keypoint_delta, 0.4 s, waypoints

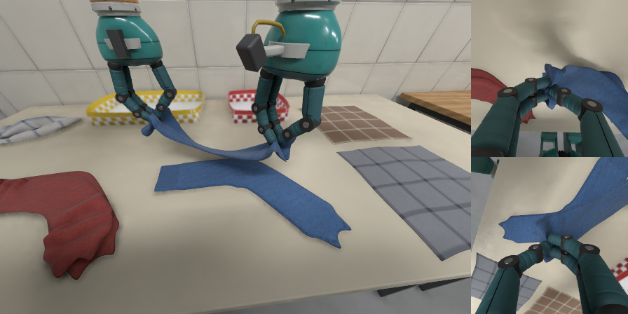R 71 136 217, 0 100 0, -66 0 75, 0, tips 0 -6 144, 12 6 146, -12 6 145. L -164 137 302, 1 100 0, 100 -1 10, 0, tips 0 6 143, 12 -7 145, -12 -7 145. Base. Head 0 40. Camera 1049, 0 64 77, 100 0 0

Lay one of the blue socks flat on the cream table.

R499500500504500496498500503t500509496i500492497m500493497 L500500500t500494497i500505498m500505498 B497453499 E500500
